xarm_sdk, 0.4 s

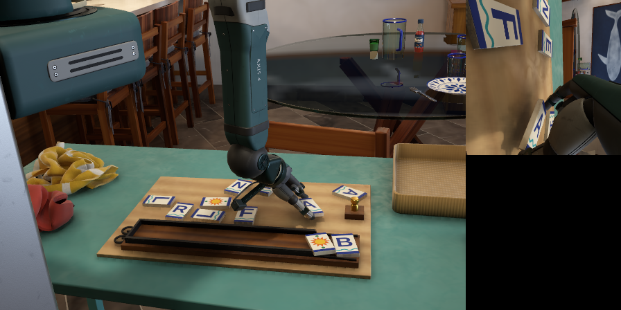R 587 -14 39, 42 -48 -77, 76 65 0, 47, tips 15 4 124, 15 88 125, 6 44 67. Base. Camera -256 -573 590, 68 62 -39, 65 -76 -7
arm.set_servo_cartesian([586.7, -14.1, 39.1, 179.8, 40.0, 130.8])
arm.set_gripper_position(415)
arm.move_thumb(14.8, 3.9, 124.2)
arm.move_index(15.0, 87.7, 125.0)
arm.move_middle(6.3, 43.8, 67.5)
base.move(0.0, 0.0, 0.0)

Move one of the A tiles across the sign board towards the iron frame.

arm.set_servo_cartesian([586.1, -13.1, 22.1, 179.9, 38.8, 130.0])
arm.set_gripper_position(283)
arm.move_thumb(14.7, 9.5, 124.4)
arm.move_index(15.2, 81.5, 125.1)
arm.move_middle(6.3, 43.8, 67.4)
base.move(0.1, 0.0, 0.0)
